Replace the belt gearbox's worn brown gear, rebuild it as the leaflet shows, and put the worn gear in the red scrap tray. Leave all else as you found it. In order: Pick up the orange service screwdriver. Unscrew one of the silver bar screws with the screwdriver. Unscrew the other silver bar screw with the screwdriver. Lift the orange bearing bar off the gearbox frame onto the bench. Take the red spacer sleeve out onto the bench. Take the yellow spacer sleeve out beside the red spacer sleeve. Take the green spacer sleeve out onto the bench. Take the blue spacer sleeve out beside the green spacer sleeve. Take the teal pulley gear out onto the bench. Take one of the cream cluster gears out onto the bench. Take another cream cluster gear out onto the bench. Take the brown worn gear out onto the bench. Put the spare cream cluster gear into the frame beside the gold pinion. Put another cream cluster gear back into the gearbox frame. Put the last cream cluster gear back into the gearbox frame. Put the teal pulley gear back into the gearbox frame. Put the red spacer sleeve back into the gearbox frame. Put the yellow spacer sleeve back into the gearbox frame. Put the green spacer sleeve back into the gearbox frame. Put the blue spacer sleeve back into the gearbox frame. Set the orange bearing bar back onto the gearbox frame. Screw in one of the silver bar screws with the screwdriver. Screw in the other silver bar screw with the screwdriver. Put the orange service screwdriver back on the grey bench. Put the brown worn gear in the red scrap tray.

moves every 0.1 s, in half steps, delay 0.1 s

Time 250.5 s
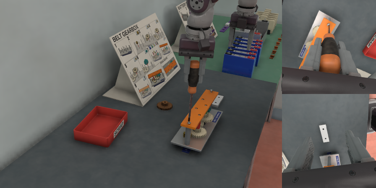C528 R605620570500600500589500455062e630502545 L543610474500600500400500505030e584502451

L501500498501388498500
L502498497501388498500
L504498498500388500500
L504498498500388500500
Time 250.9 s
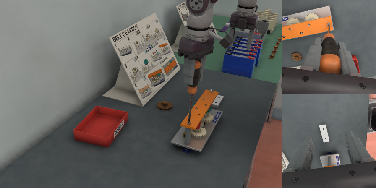C528 R605620570500600500589500455062e630502545 L543611473500600500431500427030e584502451

L503498499500388500500
L503498499500388500500
L503498499500388500500
L501498498500390500500
